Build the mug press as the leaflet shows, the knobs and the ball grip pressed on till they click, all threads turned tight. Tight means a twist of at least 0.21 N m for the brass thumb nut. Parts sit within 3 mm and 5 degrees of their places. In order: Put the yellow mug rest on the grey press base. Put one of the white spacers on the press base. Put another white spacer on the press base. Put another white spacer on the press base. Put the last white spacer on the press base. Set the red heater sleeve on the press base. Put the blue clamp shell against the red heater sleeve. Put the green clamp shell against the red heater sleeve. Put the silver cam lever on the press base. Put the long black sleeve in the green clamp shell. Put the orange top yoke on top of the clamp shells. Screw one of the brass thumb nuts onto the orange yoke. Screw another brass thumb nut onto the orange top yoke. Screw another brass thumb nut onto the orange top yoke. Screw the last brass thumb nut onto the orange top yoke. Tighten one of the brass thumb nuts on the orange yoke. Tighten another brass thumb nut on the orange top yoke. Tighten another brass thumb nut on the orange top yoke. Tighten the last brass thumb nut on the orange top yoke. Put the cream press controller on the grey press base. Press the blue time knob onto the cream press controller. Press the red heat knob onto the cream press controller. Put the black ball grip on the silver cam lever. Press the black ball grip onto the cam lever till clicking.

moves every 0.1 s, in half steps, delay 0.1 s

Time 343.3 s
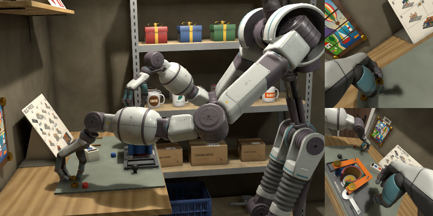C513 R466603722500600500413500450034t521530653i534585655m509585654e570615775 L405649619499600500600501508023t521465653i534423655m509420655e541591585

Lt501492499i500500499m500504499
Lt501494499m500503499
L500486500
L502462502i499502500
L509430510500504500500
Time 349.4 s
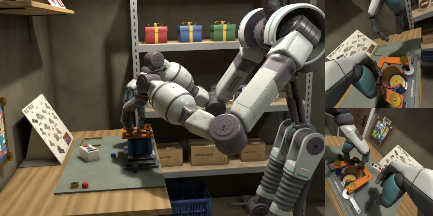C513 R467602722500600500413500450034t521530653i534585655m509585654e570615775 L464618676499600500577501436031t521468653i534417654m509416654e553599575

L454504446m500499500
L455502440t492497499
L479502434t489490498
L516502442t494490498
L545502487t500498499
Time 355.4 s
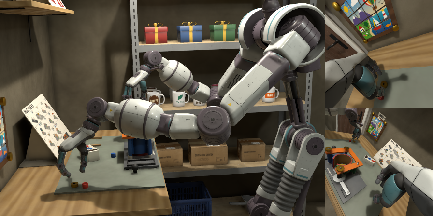C513 R464603747500600500413500450034t521530653i534585655m509585654e575611787 L411641603501600500582499557040t521472654i534412655m509412655e544594583

hold
hold
hold
hold
hold
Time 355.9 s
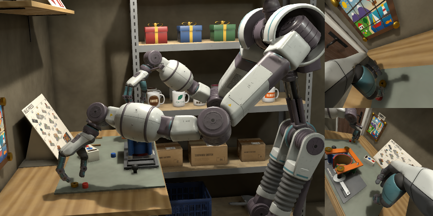C513 R464603747500600500413500450034t521530653i534585655m509585654e575611787 L411642603500600500582500557040t521472654i534412655m509412655e544594583

L500500498
hold
hold
hold
L500516500
L500530500
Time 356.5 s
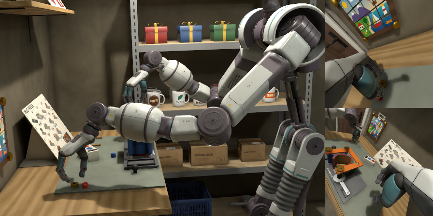C513 R464603747500600500413500450034t521530653i534585655m509585654e575611787 L411643602500600500582500557040t521472654i534412655m509412655e544594583

L502538498
L500530498e504502501
L500518500
hold
hold
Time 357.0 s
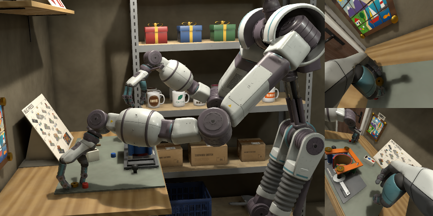C513 R464602747500600500413500450034t521530653i534585655m509585654e575611787 L411649603500600500582500557040t521472654i534412655m509412655e545595584

hold
hold
hold
L500500498
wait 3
Lt500494500i500504500m500504500
Lt500492500i500506500m500505500
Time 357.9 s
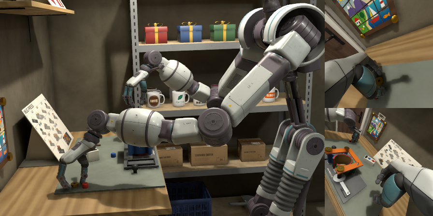C513 R464603747500600500413500450034t521530653i534585655m509585654e575611787 L411649602500600500582500557039t521472654i534412655m509412655e545595584

Li500506500m500505500
Lt500494500i500506500m500505500
Lt500495500i500506500m500505500
Lt500494500i500506500m500505500
Lt500500499i500501499m500505500
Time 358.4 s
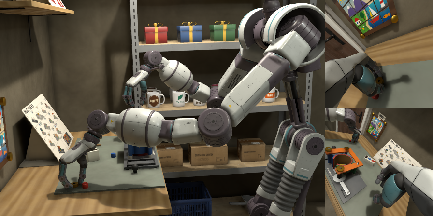C513 R464603747500600500413500450034t521530653i534585655m509585654e575611787 L411649602500600500582500557022t521463654i534420655m509420655e545595584

Lt501496499i499503499m500501500
Lt501492498i499505499m500501499
Lt501488498i499506499m500502499
L500484500m500503498
L502460502
